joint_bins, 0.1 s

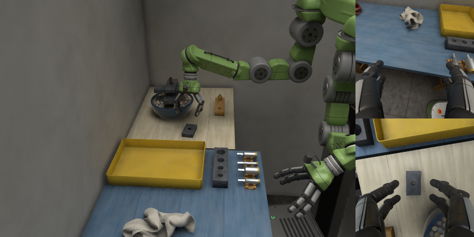R joints 4 4 74 33 65 -135 70, 586 -167 106, 10 24 -97, 94 -33 1, 64, tips 18 -40 146, 18 40 147, -18 41 147, -18 -41 146. L joints 75 -37 38 121 94 -126 77, 329 398 101, 76 -4 -65, -4 -100 1, 126, tips 18 74 147, 18 -74 147, -18 -74 147, -18 74 147. Torso joints 671. Base. Camera 696 1179 856, -4 -86 -50, -100 7 -4

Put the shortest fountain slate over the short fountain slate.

126 128 121 130 121 135 124 130 128 128 128 128 128 128 128 128 128 128 128 128 128 128 128 128 128 128 128 255 128 128 128 128 128 128 128 128 128 128 128 128 128 128 128 128
